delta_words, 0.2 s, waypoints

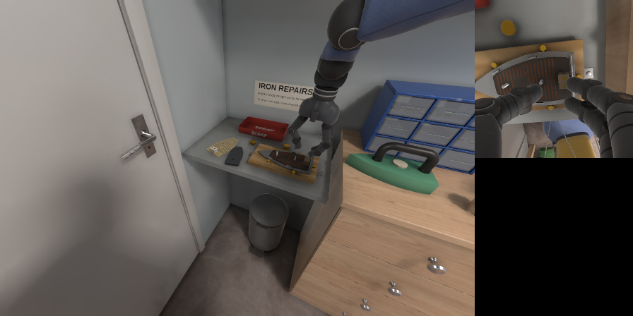R 240 339 497, -1 100 7, 81 5 -58, 30, tips 0 -27 177, 15 26 178, -15 26 178. Base. Camera 1301, 0 62 79, 100 0 0

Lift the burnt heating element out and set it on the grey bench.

R right 14 down 10 near 4 tipnear 4 ccw 10 open 1t500500500i500500500m500500500 B500500500
